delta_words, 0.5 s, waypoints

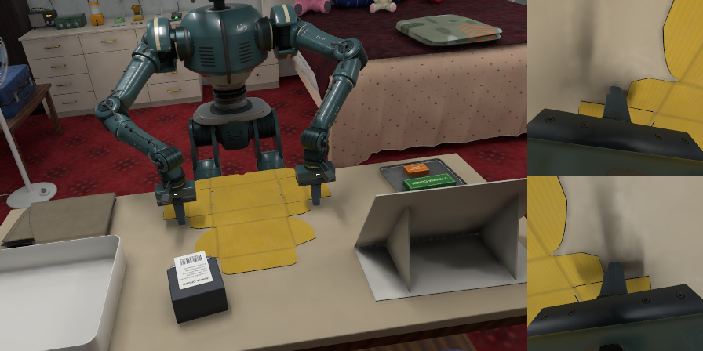R -306 778 1093, -1 100 1, -99 -1 -15, 0. L 101 778 1148, 1 100 -1, -99 1 -14, 0. Base. Camera 1593, -4 51 86, 100 8 0

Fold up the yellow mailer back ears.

R right 4 down 6 tipaway 0 open 1 L left 4 down 6 near 1 open 1 B500500500
